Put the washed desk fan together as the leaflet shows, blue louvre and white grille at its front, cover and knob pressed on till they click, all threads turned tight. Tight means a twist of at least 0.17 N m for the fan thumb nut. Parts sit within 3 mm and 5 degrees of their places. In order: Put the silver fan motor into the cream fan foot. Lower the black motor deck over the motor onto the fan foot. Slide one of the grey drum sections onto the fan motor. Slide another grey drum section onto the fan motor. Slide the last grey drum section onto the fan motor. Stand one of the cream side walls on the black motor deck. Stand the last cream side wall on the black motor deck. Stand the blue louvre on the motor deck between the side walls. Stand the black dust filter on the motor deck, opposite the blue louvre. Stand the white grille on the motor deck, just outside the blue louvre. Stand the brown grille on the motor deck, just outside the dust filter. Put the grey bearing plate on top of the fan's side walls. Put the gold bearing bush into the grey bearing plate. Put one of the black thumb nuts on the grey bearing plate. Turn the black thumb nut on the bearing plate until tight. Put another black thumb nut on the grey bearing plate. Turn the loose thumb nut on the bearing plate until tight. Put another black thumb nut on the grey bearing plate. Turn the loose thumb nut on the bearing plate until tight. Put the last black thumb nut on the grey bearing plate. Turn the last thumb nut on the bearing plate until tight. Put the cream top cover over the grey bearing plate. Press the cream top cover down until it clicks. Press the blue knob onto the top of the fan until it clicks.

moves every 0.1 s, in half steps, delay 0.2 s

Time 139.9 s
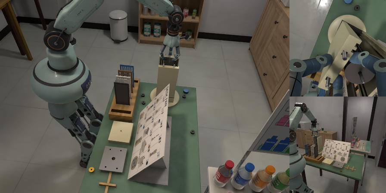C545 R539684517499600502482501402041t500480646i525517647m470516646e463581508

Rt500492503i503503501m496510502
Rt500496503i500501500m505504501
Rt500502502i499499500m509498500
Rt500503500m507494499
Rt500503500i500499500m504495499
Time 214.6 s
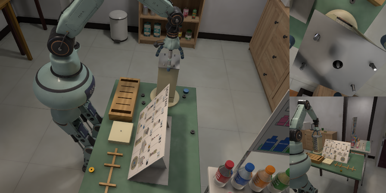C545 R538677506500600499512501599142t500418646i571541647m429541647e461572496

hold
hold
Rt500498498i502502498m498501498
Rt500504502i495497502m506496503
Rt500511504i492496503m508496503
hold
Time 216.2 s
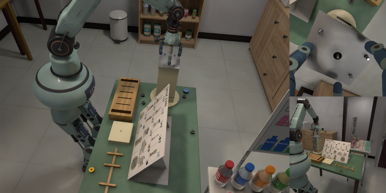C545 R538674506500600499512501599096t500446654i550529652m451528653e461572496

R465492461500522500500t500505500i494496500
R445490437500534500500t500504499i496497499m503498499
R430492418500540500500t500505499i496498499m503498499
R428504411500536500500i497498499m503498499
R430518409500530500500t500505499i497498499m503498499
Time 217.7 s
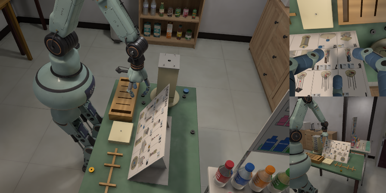C545 R492691446500600500567500574053t500467648i531518650m469518650e442562471

R435546410497518500500i498499499m502499499
R437546411499518501500i498499499m502499499
R437548411499520501500i498499499m502499499
R437550411499520501500i498499499m502499499
R438552412499520501500i498499499m502499499
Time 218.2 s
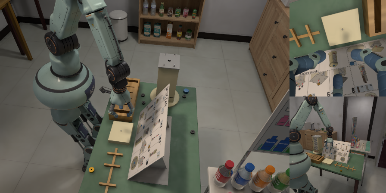C545 R475702424500600500578500562048t500470647i529516648m471517648e443566458

R438552412499520501500m501499499
R440554411497522500500m501499499
R438556412497522500500
R440554414499522501500
R441558415499522501500
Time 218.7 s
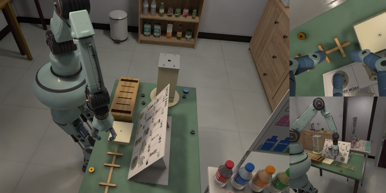C545 R456718398500600501590500544045t500470647i526515647m474515647e439579433

R446568424497520500500
R457576438497516500500
R475574463499510501500
R493560487
R501534499
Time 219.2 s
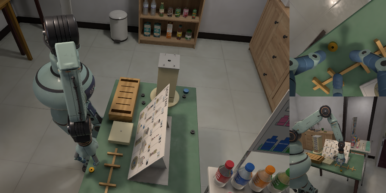C545 R442736379500600501596500527044t500470647i526515647m474515647e434597416

hold
hold
hold
R503522503t500504499i496498499m503498499
R503544506500500497500t500507498i491495497m508495498
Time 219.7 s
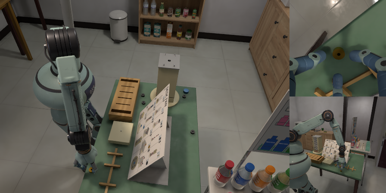C545 R442742378500600500596500526044t500470647i526515647m474515647e435600414

R503544503t500503499i496498499m503498499
R500532500500500500500t500499500i501501500m499501500
R500518500m497502501
hold
hold
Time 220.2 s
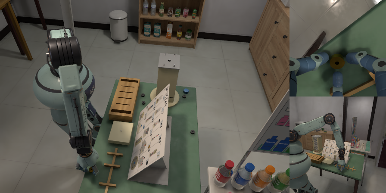C545 R442751379500600500596500526035t500474646i521512646m478512646e436607411

hold
R500502500
R500504500
R500506500
R500506500
R500504500
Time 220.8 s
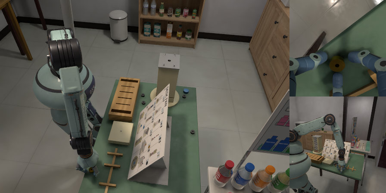C545 R442752379500600500596500526039t500472646i524514646m476514646e436608410

R500504500
R500506500
R500500500
Rt500500501i500500501
hold
hold
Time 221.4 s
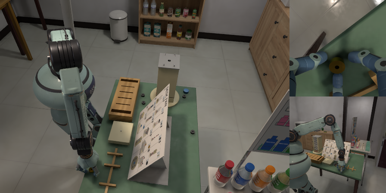C545 R442752379500600500596500526040t500472647i524514647m476514646e436609410

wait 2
R500498500t500507500i495497500m505497500
R500494500t500512500i489494500m510494500
R500494500m510494500
Rt500505498i494496498m505497498
Rt500507496i491494495m509495495
Rt500510495i488493493m512493493
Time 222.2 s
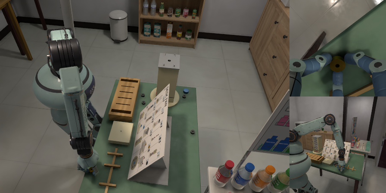C545 R442752379500600500596500526023t500481647i517510647m483510647e436608410

Rm511494495
hold
hold
R500490500m511493495
R500476500i489493494
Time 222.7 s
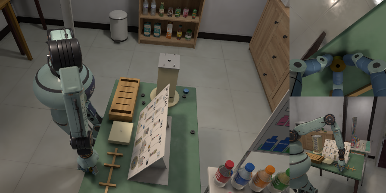C545 R442752379500600500596500526020t500483646i515510646m484510646e436608410

R501456504
R507438510500498500500
R526430536500492500500m511493494
R547432563500486500500i489492494
R558436578500482500500t500510496m512493494
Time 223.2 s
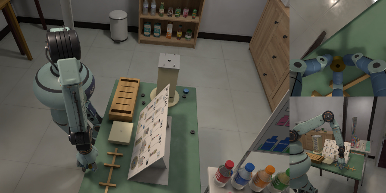C545 R444740381500600500596500528020t500483646i515509646m484509646e437596417

R559438582501482501500
R560438583501482501500
R562438585501480499500
R563440586501480499500
R562442585503480500500
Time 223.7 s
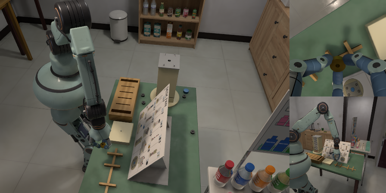C545 R458725400500600499591501541020t500482646i515509646m484509646e443582433

R562444585503478500500
R562444585503478500500
R563444586500478500500
R563446589500478500500
R565448588503476500500
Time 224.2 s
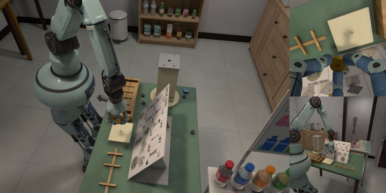C545 R476707425500600499580500560020t500482646i515509646m484509646e446567459

R566448586503476500500t500510495m511492494
R565448588503478500500
R565448588501478499500
R567450588501478499500
R567450588503480500500
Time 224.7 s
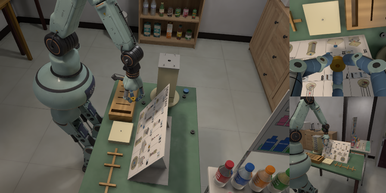C545 R494692449500600499565501576020t500482646i515509646m484509646e444562475

R566450586503480500500
R567448588501480499500
R567450588501480499500
R566450589503480500500
R569452589503478500500
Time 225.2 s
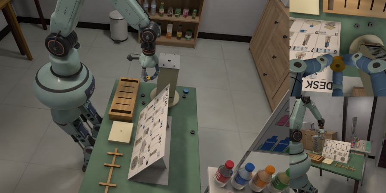C545 R511679473500600499549501587020t500482646i515509646m484509646e445561485

R566454586501478499500
R569454589501476499500
R565462588501472501500
R555494572501468501500
R541526552501470499500
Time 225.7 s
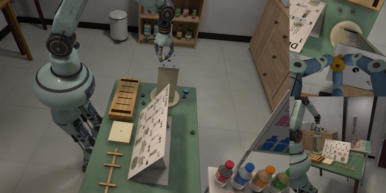C545 R530666497500600499529501596020t500482646i515509646m484509646e453566493

R522534526501482499500
R506526506
R499514499
R499504499501500499500
hold
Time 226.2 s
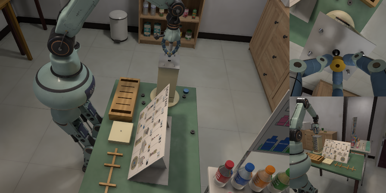C545 R537671507499600499512501599020t500482646i515509646m484509646e459570496

hold
hold
R501504499
R503510497
R503512497
R501512499
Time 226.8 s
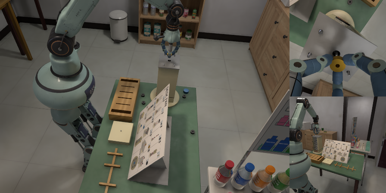C545 R537671507500600500512500599020t500482646i515509646m484509646e459570496

R501510499
R501510499
R501512499
R500512500
R500510500
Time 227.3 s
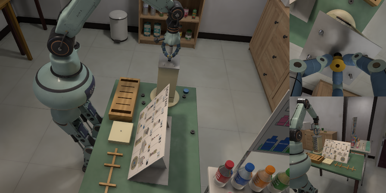C545 R538675506500600500512500599020t500482646i515509646m484509646e461572496

R500510500
R500510500
R500512500
R500510500
R500508500
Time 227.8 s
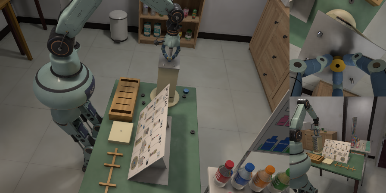C545 R538678506500600500512500599020t500482646i515509646m484509646e462573496

hold
hold
R500500500
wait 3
Rt500507497i493494496m508494496
Rt500502499i498498499m502498499
Rt500499500i501501500m499501500
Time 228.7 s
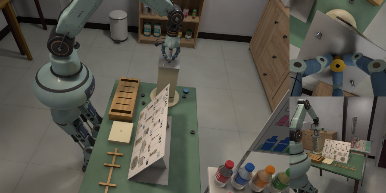C545 R538679506500600500512500599020t500483646i515509646m484509646e463573496

Rt500497500i503502500m497502500
Rt500494500i505503500m496503500
Rt500491500i507504500m493504500
Rt500491500m495503500
Rt500493500i504502500
Rt500497501i502501501
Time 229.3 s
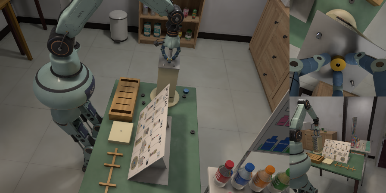C545 R538679506500600500512500599034t500475646i521513646m478513646e463573496

Rt500501500i500499500m501499500
Rt500506499i494496498m507496498
Rt500510496i488493495m512493495
Rt500511496i487492494m513493494
R500492500t500497501i505503502m495503502
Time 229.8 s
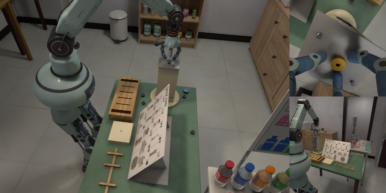C545 R538679506500600500512500599036t500472646i522513646m478513646e463573496

R500466500t500493503i510506504m491506504
R499438499t500492503i511507504m489506504
R497422500t500497502i505503502m495503502
R497428500i501500500m499500500
R500458500t500501500i499499500m501499500
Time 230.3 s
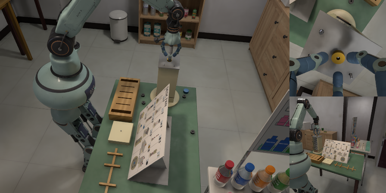C545 R538670506500600500512500599040t500472646i524514647m476514647e458569495

hold
hold
R500500500
hold
B498502499
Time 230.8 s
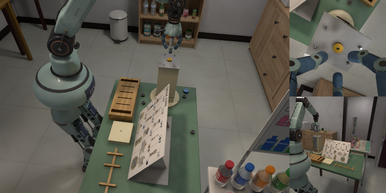C545 R538662506500600500512500599038t500473647i524514647m476514647e457568495

B495506496
B492510494
B489514492
B486518489
B483522487
B481525485
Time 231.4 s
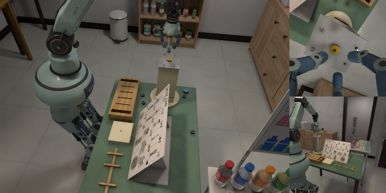C545 R535662508500600500514500599038t500473647i524514647m476513647e453568500

B479527484
B477530482
B475532481
B474534480
B472536478
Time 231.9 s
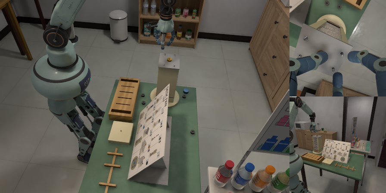C545 R528662516500600500519500598038t500473647i524514647m476513647e446568511

B471537478
B470539477
B470539477
B471538477
B471538477
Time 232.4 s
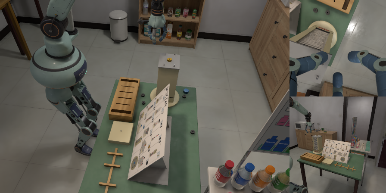C545 R517662527500600500528500596038t500473647i524514647m476513647e435568530

B472537478
B472537478
B473534480
B475532481
B477530482
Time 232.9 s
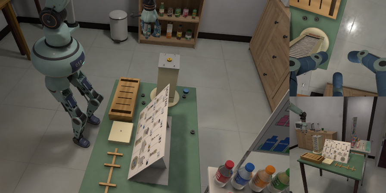C545 R506662542500600500536500593038t500473647i524514647m476513647e425568554

B479527483
B481525485
B484521488
B486517490
B489513492
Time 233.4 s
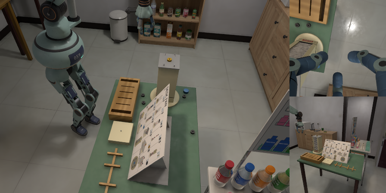C545 R500662552500600500542500591038t500473647i524514647m476513647e419568568

B492510494
B496506496
hold
hold
hold
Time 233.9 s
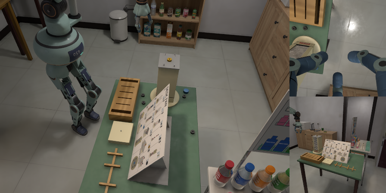C545 R498662556500600500544500590038t500473647i524514647m476513647e418568573

hold
hold
hold
hold
R496506494498516499500
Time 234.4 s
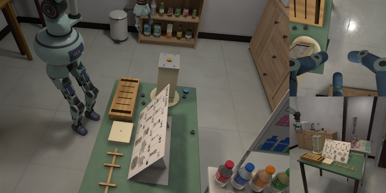C545 R498662556500600500544500590038t500473647i524514647m476513647e418568573

R492512489498536499500
R488516483498558499500
R487522478496574498500
R486524475495578497500
R486524475495580497500
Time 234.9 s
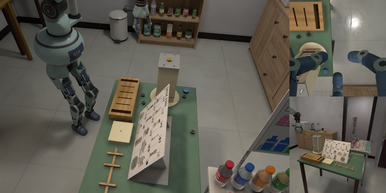C545 R496665553500600498571501570038t500473647i524514647m476513647e417568572

R485524477495580497500
R486526475495582497500
R488526476495580497500
R488526479496580496500
R488526479495580497500
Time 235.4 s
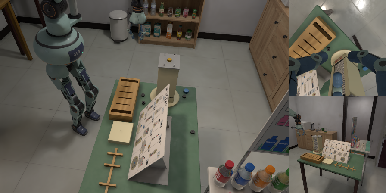C545 R492672546499600493600501501038t500473647i524514647m476513647e418569570

R489526477496580498500
R491526478495580497500
R491526478495580497500
R489528477495580497500
R492532476496580496500
